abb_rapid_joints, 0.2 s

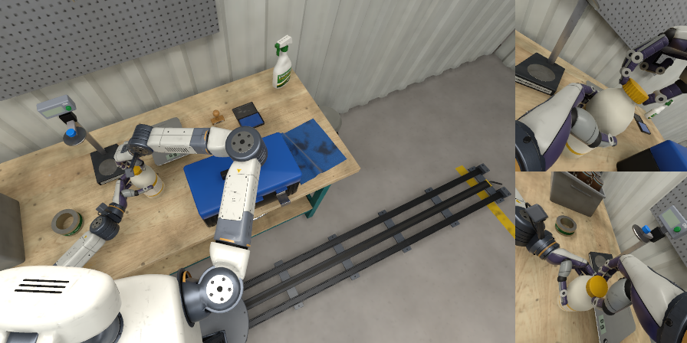R joints 100 28 -106 95 96 -41 2, 559 7 217, 1 -1 -100, 44 90 0, 36, tips 13 21 124, 24 73 126, 6 71 125, -10 43 56, -22 41 51. L joints 21 34 -53 106 -26 -23 147, 556 10 126, 35 -91 -20, -93 -36 0, 80, tips 16 1 124, 23 -94 125, 5 -95 125, -11 -95 121, -27 -92 108. Torso joints 779. Base. Camera 5 -296 1130, 41 -11 -90, -27 -96 -1
T_ROB_R: MoveAbsJ [99.7,28.0,-106.1,95.1,95.9,-41.1,2.3], vmax, fine, tool0;
T_ROB_R: g_MoveTo 35.6;
T_ROB_R: Set_thumb [12.6,21.0,124.1];
T_ROB_R: Set_index [24.2,72.8,125.5];
T_ROB_R: Set_middle [5.7,70.6,124.8];
T_ROB_R: Set_ring [-10.0,42.8,55.9];
T_ROB_R: Set_little [-21.7,41.3,51.1];
T_ROB_L: MoveAbsJ [20.8,33.6,-53.0,105.8,-26.4,-23.3,147.2], vmax, fine, tool0;
T_ROB_L: g_MoveTo 80.5;
T_ROB_L: Set_thumb [15.6,1.0,124.3];
T_ROB_L: Set_index [22.5,-93.7,125.4];
T_ROB_L: Set_middle [5.3,-95.2,125.0];
T_ROB_L: Set_ring [-11.3,-94.7,121.3];
T_ROB_L: Set_little [-27.1,-92.1,108.1];
Set_torso [778.9];
Set_base [0.0,0.0,0.0];

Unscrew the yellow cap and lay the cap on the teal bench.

T_ROB_R: MoveAbsJ [93.7,26.7,-98.5,86.5,112.1,-50.5,-31.2], vmax, fine, tool0;
T_ROB_R: g_MoveTo 20.6;
T_ROB_R: Set_thumb [18.4,44.0,119.1];
T_ROB_R: Set_index [22.3,59.1,122.5];
T_ROB_R: Set_middle [6.0,59.9,121.1];
T_ROB_R: Set_ring [-10.3,42.3,56.2];
T_ROB_R: Set_little [-21.2,41.0,50.9];
T_ROB_L: MoveAbsJ [21.0,33.3,-53.1,105.0,-26.3,-23.0,147.3], vmax, fine, tool0;
T_ROB_L: g_MoveTo 65.3;
T_ROB_L: Set_thumb [15.3,-53.4,113.7];
T_ROB_L: Set_index [20.9,-64.4,124.2];
T_ROB_L: Set_middle [4.9,-80.1,124.1];
T_ROB_L: Set_ring [-11.3,-86.1,122.1];
T_ROB_L: Set_little [-27.1,-92.0,108.5];
Set_base [0.0,-0.2,0.0];
